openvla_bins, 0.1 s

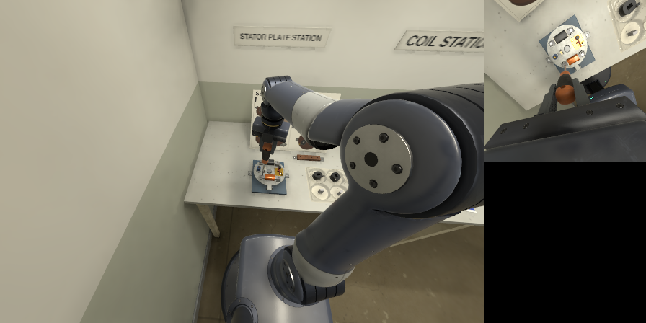R 92 -45 596, 1 61 79, 94 26 -20, 31. Base. Head 6 53. Camera 1531, 0 -61 -79

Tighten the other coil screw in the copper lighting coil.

129 126 125 128 122 122 0 128 128 128 128 128
